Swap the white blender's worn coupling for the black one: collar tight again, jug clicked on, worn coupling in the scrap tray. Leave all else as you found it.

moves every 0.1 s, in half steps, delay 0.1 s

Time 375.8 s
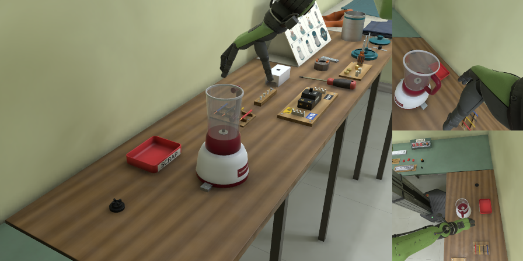C529 R535606519500600500403500526096t515488623i521606624m504606625r487607622e604500506

hold
R498498499501490498500
R497494498505476494500
R497492498506468489500
R495492496503466487500
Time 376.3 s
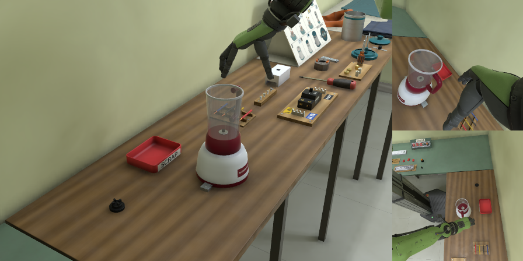C529 R535605519503600503401502515096t515488623i521606624m504606625r487607622e601498507

R492490494499460489500
R492484491495456493500
R492488494502466497500
R492500494517486498500
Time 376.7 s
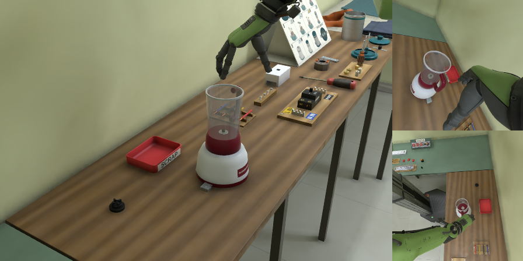C529 R534602517508600504402509485096t515488623i521606624m504606625r487607622e591492509

R492506491530504501500
R493502492539514503500
R497494490540516501500
R502484488540516498500
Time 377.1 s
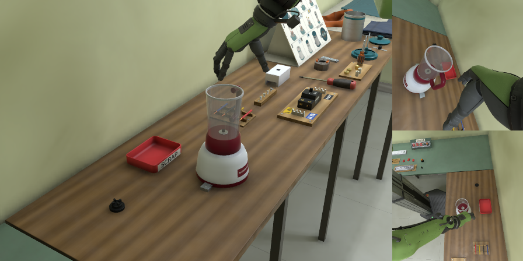C529 R532603517509596526401512491096t515488623i521606624m504606625r487607622e592492509

R503476490529522505500
R499474492516532518500
R494476488513518516500
R491476483517486495500
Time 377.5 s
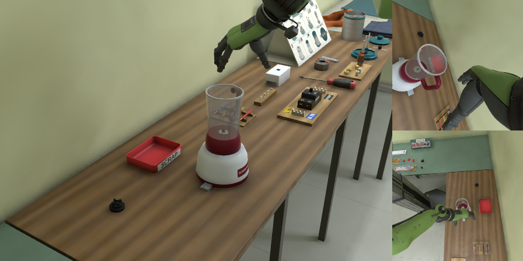C529 R532598516510591541401507508096t515488623i521606624m504606625r487607622e601498507

R487478482521464481500
R482482483523456475500
R482484483524456473500
R486480479524456476500
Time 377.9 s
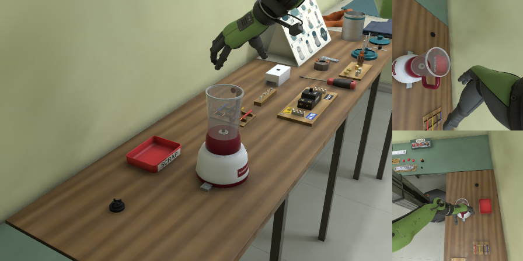C529 R530593512508582557403519487096t515488623i521606624m504606625r487607622e597494508

R481474469520458488500
R471468456512460504500
R466472453502472520500
R465486454495486532500
